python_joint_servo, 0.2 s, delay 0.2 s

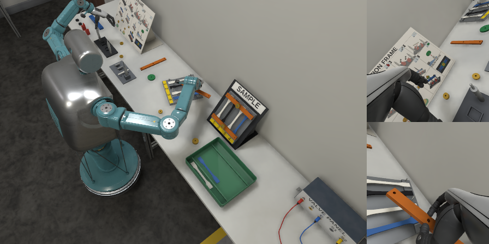R joints 96 53 -79 91 79 -57 21, 629 -251 79, 0 10 -100, 94 35 3, 9, tips 17 30 107, 18 62 108, 7 44 63. L joints -7 78 52 103 94 -88 -13, 428 503 172, 0 0 -100, -94 33 0, 96, tips 15 12 123, 21 -106 124, 4 -106 125. Torso joints 212. Base. Camera -35 -1043 1281, 32 45 -83, 81 -59 0
right.servo_j([1.677, 0.931, -1.384, 1.591, 1.374, -1.000, 0.359])
right.gripper.move(0.009)
right.move_thumb(0.017, 0.030, 0.107)
right.move_index(0.018, 0.062, 0.108)
right.move_middle(0.007, 0.044, 0.063)
left.servo_j([-0.121, 1.362, 0.905, 1.797, 1.641, -1.529, -0.224])
left.gripper.move(0.096)
left.move_thumb(0.015, 0.012, 0.123)
left.move_index(0.021, -0.106, 0.124)
left.move_middle(0.004, -0.106, 0.125)
torso.move(0.212)
base.move(0.000, 0.000, 0.000)

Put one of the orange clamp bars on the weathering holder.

right.servo_j([1.693, 0.769, -1.428, 1.581, 1.057, -1.120, 0.890])
right.gripper.move(0.000)
right.move_thumb(0.017, 0.033, 0.105)
right.move_index(0.019, 0.055, 0.105)
